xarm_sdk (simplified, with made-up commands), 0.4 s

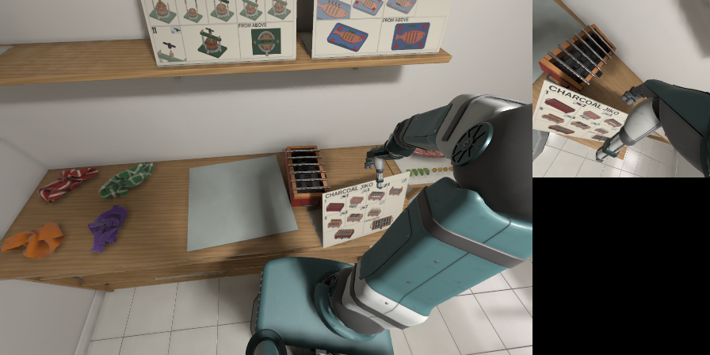R 460 -148 388, -31 -16 -94, 95 1 -32, 96, tips 15 -12 123, 21 106 124, 4 106 125. Base. Head 7 55. Camera 12 182 953, 57 7 -82, 12 -99 0
arm.set_servo_cartesian([460.0, -148.3, 387.8, -161.2, 8.3, 93.5])
arm.set_gripper_position(850)
arm.move_thumb(15.1, -12.2, 123.0)
arm.move_index(21.3, 105.8, 123.8)
arm.move_middle(3.7, 106.4, 125.3)
base.move(0.0, 0.0, 0.0)
head.move(6.9, 55.1)

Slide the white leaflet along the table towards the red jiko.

finish()
